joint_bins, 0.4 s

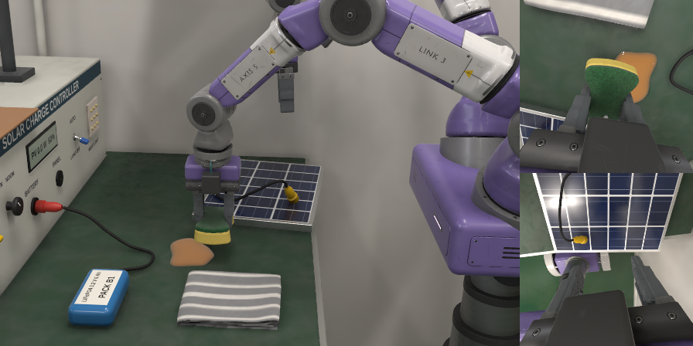R joints 14 19 7 108 -27 58 5, 408 -279 225, -7 0 -100, 6 -100 0, 70. L joints -23 64 -14 76 -1 44 107, 535 -2 70, -1 -10 -100, 100 0 -1, 42. Torso joints 235. Camera 422 1091 592, 3 -93 -36, -100 -4 2

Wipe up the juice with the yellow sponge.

128 128 128 128 128 128 128 190 138 155 127 83 133 142 131 110 128
